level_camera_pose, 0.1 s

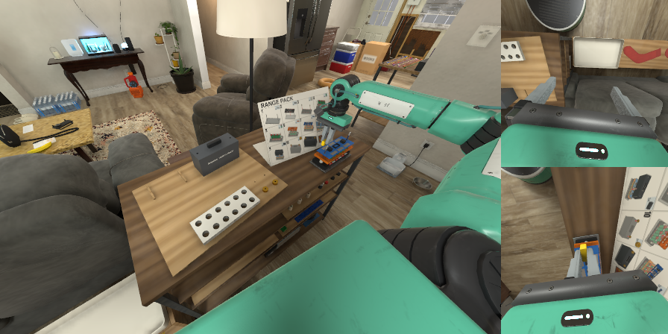R 313 425 584, 0 100 -2, -60 2 80, 11. L -472 235 68, 0 100 0, -89 0 -46, 110. Base. Head -28 45. Camera 601, 0 71 71, 100 0 0
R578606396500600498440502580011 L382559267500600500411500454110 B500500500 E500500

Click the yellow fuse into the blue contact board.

R590606404501600499440501580000 E501500
